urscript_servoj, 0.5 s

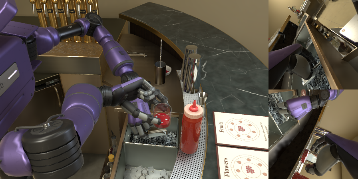R joints 107 4 -109 114 -161 75 -148, 750 149 1170, 91 -23 -36, 24 97 0, 74, tips 26 29 218, 42 129 220, 11 129 219, -18 75 98, -39 73 89. L joints 83 68 -111 113 88 -24 -51, 645 373 801, 33 5 -94, -11 99 1, 9, tips 28 -62 218, 41 -98 219, 11 -97 218, -17 -75 98, -39 -74 89. Torso joints 518. Camera 790 -718 1926, -14 80 -59, 99 15 -3
servoj([1.8718, 0.0708, -1.9056, 1.9824, -2.8019, 1.3168, -2.5790]) # right
rq_move(143) # right
set_thumb([0.026, 0.029, 0.218]) # right
set_index([0.042, 0.129, 0.220]) # right
set_middle([0.011, 0.129, 0.219]) # right
set_ring([-0.018, 0.075, 0.098]) # right
set_little([-0.039, 0.073, 0.089]) # right
servoj([1.4402, 1.1782, -1.9416, 1.9724, 1.5319, -0.4268, -0.8924]) # left
rq_move(241) # left
set_thumb([0.028, -0.062, 0.218]) # left
set_index([0.041, -0.098, 0.219]) # left
set_middle([0.011, -0.097, 0.218]) # left
set_ring([-0.017, -0.075, 0.098]) # left
set_little([-0.039, -0.074, 0.089]) # left
set_torso([0.518])

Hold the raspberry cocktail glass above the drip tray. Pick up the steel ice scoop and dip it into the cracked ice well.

servoj([1.8715, 0.0717, -1.9057, 1.9827, -2.8023, 1.3150, -2.5796]) # right
rq_move(165) # right
set_thumb([0.028, 0.060, 0.213]) # right
set_index([0.040, 0.114, 0.216]) # right
set_middle([0.011, 0.115, 0.215]) # right
set_little([-0.038, 0.072, 0.090]) # right
servoj([1.4716, 1.2255, -1.9066, 2.0394, 1.5025, -0.4722, -0.8575]) # left
rq_move(254) # left
set_thumb([0.028, -0.089, 0.209]) # left
set_index([0.039, -0.086, 0.215]) # left
set_middle([0.010, -0.080, 0.209]) # left
set_ring([-0.018, -0.075, 0.098]) # left
set_little([-0.038, -0.074, 0.089]) # left
